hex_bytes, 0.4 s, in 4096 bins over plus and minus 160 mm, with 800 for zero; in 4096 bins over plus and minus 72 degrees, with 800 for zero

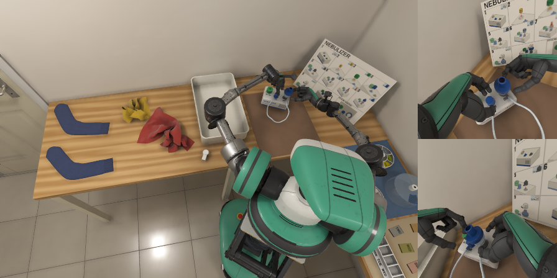R 482 1029 840, -91 37 19, 21 1 98, 25, tips 15 19 124, 15 74 125, 6 44 74, -10 40 65, -21 38 59. L 400 1003 847, 24 95 -18, -40 -8 -91, 32, tips 15 -24 124, 23 -70 125, 6 -70 125, -10 -40 66, -22 -39 60. Base. Camera 1997, 1 88 48, 100 -1 0

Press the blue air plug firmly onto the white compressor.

7FD7C678A7F97D67F3BD18008008008008008008008008008008008007FB8148147E77DB8077E77FA851AC5800800800800800800800800800800800800800800800800800800
